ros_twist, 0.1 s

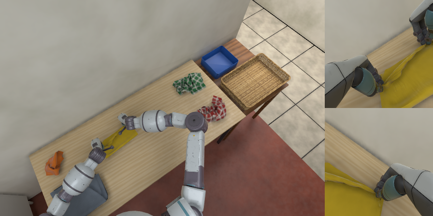R 841 -206 26, 0 1 -100, 100 6 0, 0, tips 19 55 153, 30 65 155, 3 60 154. L 779 35 29, 0 0 -100, -100 -5 0, 0, tips 20 -47 154, 31 -63 155, 3 -60 154. Base. Camera 175 -168 1500, 38 -22 -90, -56 -83 -4

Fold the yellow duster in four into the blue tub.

right_twist: {linear: {x: 0.007, y: 0.003, z: 0.000}, angular: {x: 0.00, y: 0.00, z: 0.00}}
right_gripper: {position: 0.000}
right_thumb: {thumb_x: -0.014, thumb_y: -0.225, thumb_z: 0.060}
right_index: {index_x: 0.006, index_y: 0.161, index_z: 0.040}
right_middle: {middle_x: -0.008, middle_y: 0.112, middle_z: 0.020}
left_twist: {linear: {x: 0.019, y: 0.000, z: -0.002}, angular: {x: 0.00, y: 0.00, z: 0.00}}
left_gripper: {position: 0.002}
left_thumb: {thumb_x: -0.016, thumb_y: 0.224, thumb_z: 0.060}
left_index: {index_x: 0.007, index_y: -0.187, index_z: 0.040}
left_middle: {middle_x: -0.007, middle_y: -0.138, middle_z: 0.020}
cmd_vel: {linear: {x: 0.000, y: 0.000}, angular: {z: 0.00}}
